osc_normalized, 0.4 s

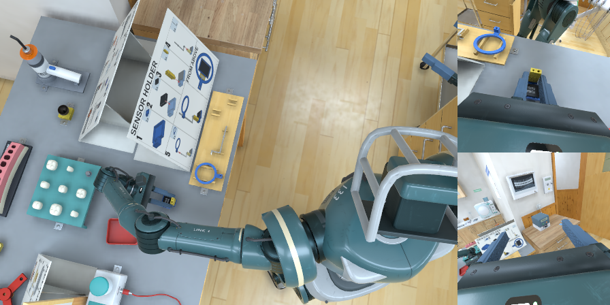R 353 -261 523, 89 45 -7, 46 -89 0, 110. L 313 466 32, -45 -72 -52, -84 54 -2, 22. Base. Camera 20 356 1385, 27 -8 -96, -32 -95 -1

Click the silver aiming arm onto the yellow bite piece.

[0.000, 0.000, 0.000, 0.000, 0.000, 0.000, -1.00, 0.008, 0.014, 0.017, 0.000, 0.000, 0.000, 0.42, 0.000, 0.000, 0.000]
